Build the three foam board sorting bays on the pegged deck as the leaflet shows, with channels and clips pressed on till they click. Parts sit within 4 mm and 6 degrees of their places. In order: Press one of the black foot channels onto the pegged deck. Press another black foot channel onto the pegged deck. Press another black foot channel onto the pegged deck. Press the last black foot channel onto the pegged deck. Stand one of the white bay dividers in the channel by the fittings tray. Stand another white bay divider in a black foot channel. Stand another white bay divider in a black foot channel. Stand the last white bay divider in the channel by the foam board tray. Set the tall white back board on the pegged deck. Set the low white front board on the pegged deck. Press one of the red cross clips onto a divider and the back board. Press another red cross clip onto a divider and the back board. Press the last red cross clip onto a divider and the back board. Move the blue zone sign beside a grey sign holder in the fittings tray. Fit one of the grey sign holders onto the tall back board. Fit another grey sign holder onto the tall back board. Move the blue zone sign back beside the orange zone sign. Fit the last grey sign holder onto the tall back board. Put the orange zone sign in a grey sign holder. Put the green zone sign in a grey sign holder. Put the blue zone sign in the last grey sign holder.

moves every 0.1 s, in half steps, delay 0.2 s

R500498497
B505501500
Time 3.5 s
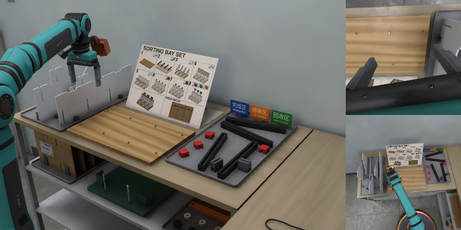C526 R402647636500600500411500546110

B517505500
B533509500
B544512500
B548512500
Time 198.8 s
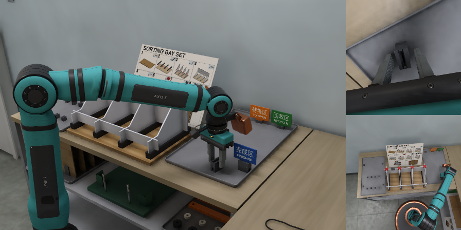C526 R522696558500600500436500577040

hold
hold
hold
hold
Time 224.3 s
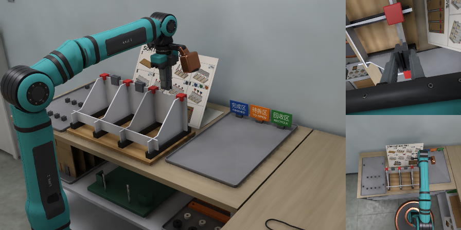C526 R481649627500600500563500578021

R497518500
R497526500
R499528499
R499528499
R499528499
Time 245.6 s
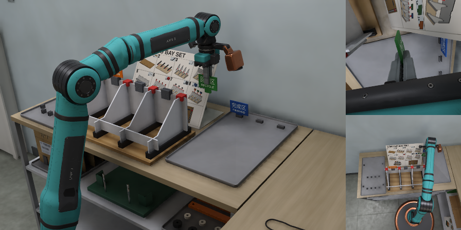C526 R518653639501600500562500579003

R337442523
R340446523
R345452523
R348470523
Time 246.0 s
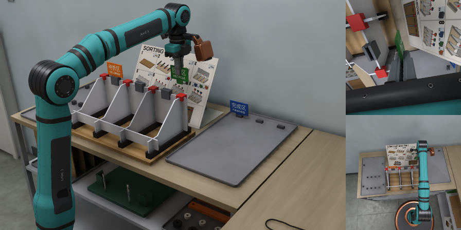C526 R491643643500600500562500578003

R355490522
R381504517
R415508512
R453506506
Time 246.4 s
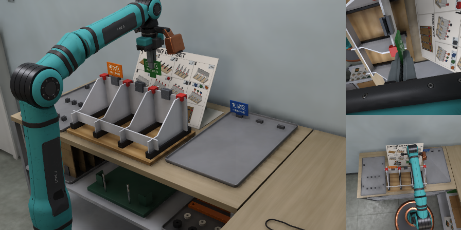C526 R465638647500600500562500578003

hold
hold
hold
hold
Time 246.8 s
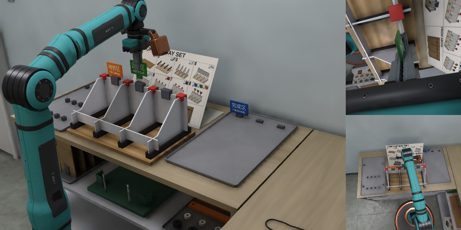C526 R454639649500600500562500578003

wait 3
R500498497
hold
hold
R499498499
hold
hold
R499510499
R499520499
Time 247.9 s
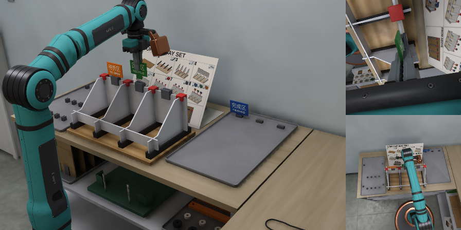C526 R454639649500600500562500578003

R499528499
R499528499
R499528499
R499528499
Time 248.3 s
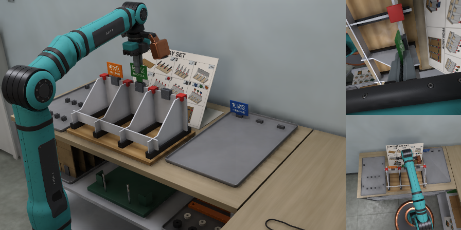C526 R454643649500600500562501578003

hold
R499508499
hold
hold
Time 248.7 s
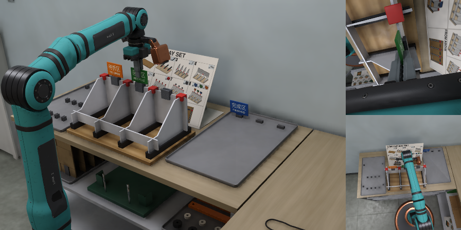C526 R454647649500600500562500578003

R500500497500502500515
R500500497500502500514
hold
R497498497
R497488497
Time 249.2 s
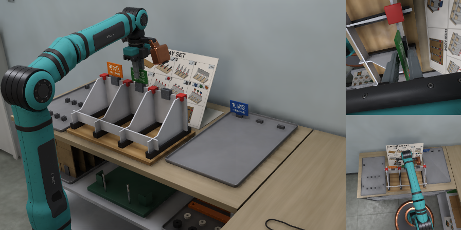C526 R454648649500600500563500578017

R499472499
R499446499
R501420499
R514414498
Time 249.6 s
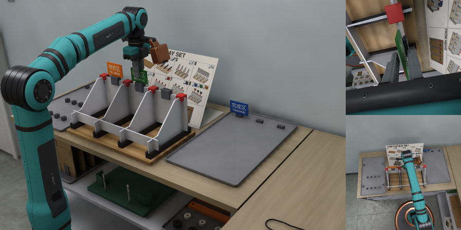C526 R454646649500600500563500578017

R535426500
R571456499500498500509
R608488500
R640514497
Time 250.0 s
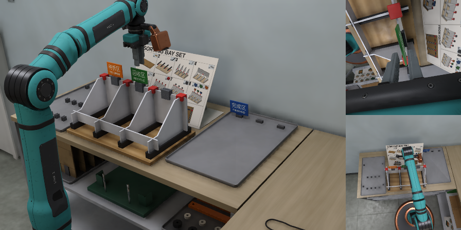C526 R456633649500600500563500578017

R654532494
R659538490
R660542489
R663540492
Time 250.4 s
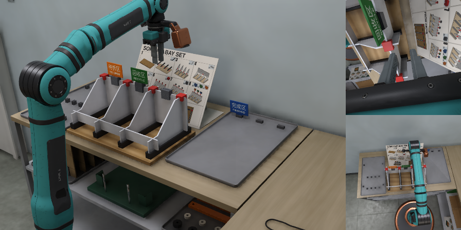C526 R477633649499600500562501578026

R663538494500500497500
R663536503
R661536507
R658544515
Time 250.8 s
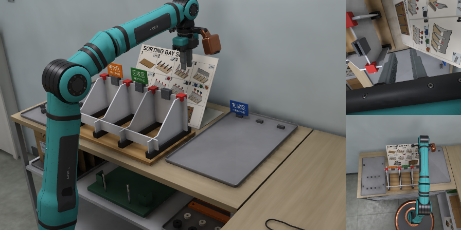C526 R505641647499600500562501578026

R654556522
R644568529
R632574535
R611566530
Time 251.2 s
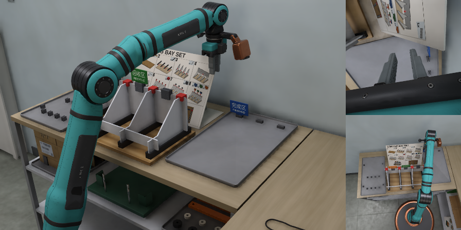C526 R533648649499600500562500578026

R580550523
R546528514
R520512506
hold
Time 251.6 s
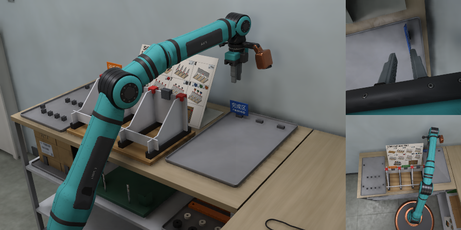C526 R553660655500600500562501578026

R499498499
hold
R499496499500498500500
hold
hold
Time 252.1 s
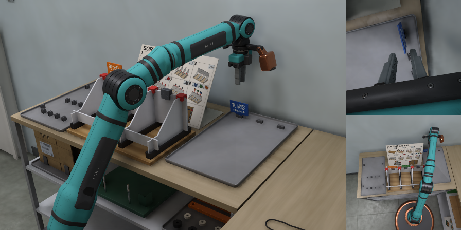C526 R556662655500600500562500578026

R497510500
R497526500
R497554500
R497576500
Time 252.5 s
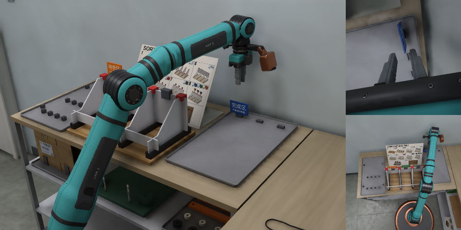C526 R556662655500600500562500579026

R497594500
R497600500
R497592500
R499578499
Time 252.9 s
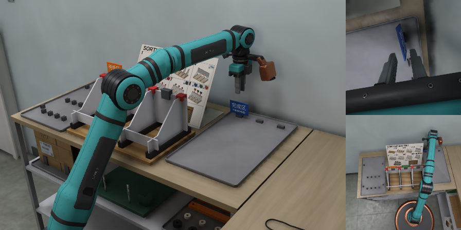C526 R556674656500600500562500579026

R497556497
R497536497
hold
hold
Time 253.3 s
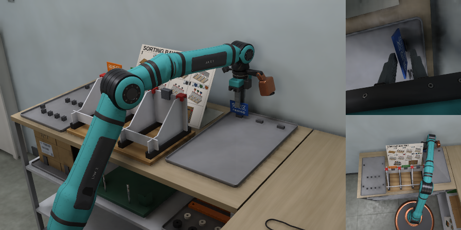C526 R556689656500600500562500579026

R497498500
R497496500500500500474
hold
hold
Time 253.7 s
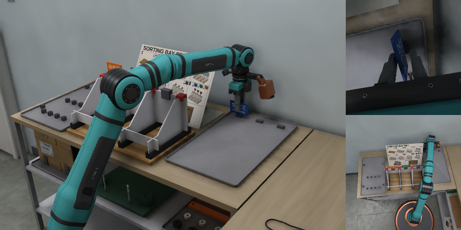C526 R556692656500600500562500579026

hold
R499494499
R497482500
R497462500
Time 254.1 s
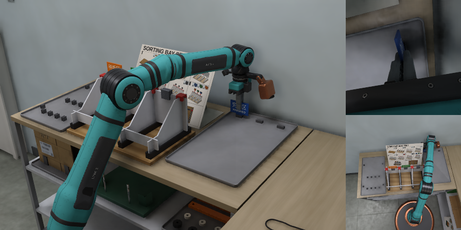C526 R556692656500600500562500579003

R496434498
R497414497
R499414499
R499432499
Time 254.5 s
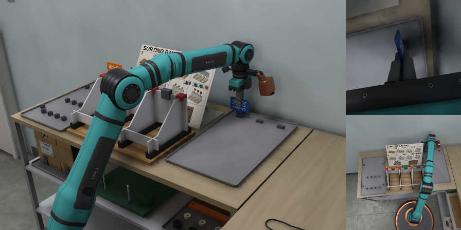C526 R556687656500600500562500579003

R497460500
hold
hold
hold
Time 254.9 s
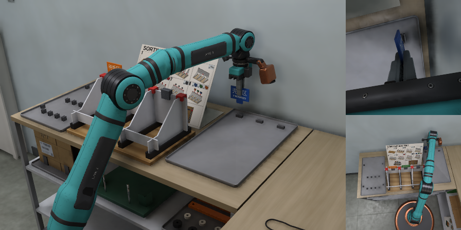C526 R556675656500600500562500579003

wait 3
R496496498
hold
hold
R497480500
R496460498
R490430496
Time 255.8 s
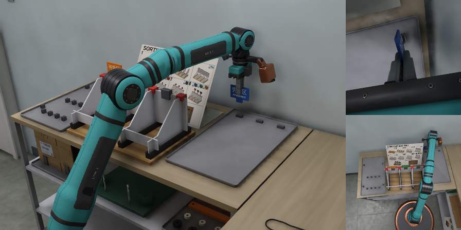C526 R556674656500600500562500579003

R478408488
R451394472
R425392456
R398400442
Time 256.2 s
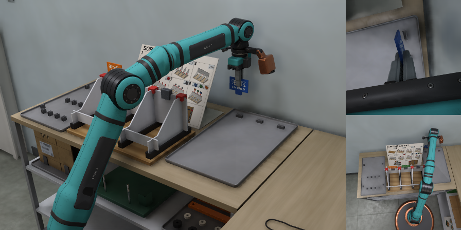C526 R554663655500600500562500579003

R381414436
R369432437500502500500
R359446438
R352456442
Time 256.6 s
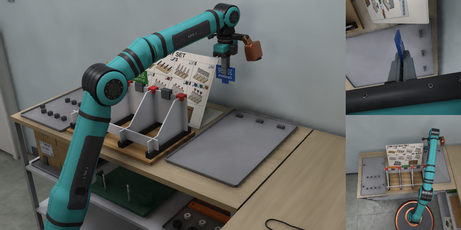C526 R537647645500600500562500579003

R350460447
R348466451
R347474455
R351490457
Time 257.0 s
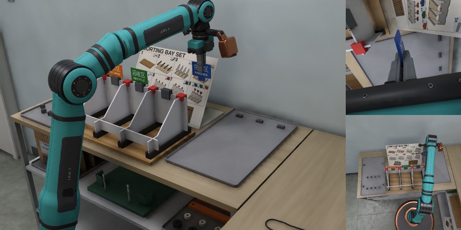C526 R512639636500600500562500578003

R362502460
R393508466
R426508477
R461504488500502500500
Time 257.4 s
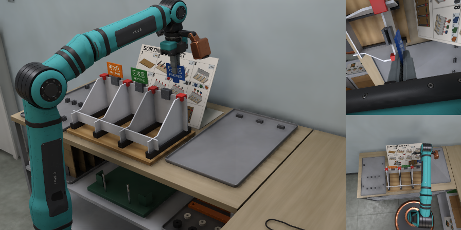C526 R488638629500600500562500578003

hold
R494498497
hold
R497498497
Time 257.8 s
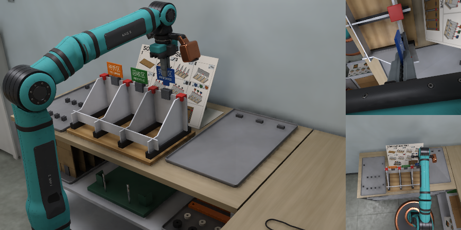C526 R481639627500600500563500578003

hold
R497504500
R497514500
R497524500
R496528498
R497528497
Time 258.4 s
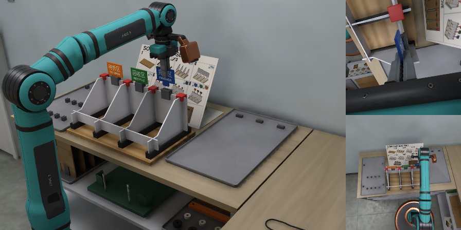C526 R481640627500600500563500578003

R499528499
R499522499
R499512499
hold
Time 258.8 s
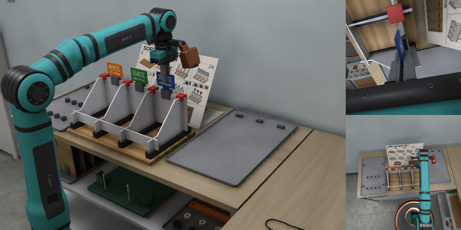C526 R481646627500600500563500578003

hold
hold
hold
hold
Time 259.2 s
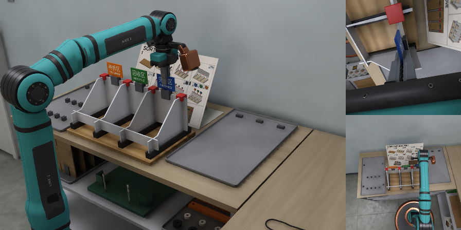C526 R481647627500600500563500578003

R499500499
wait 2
R499500499500498500515
R499500499500498500514
hold
R499498499500500500500
R497488500
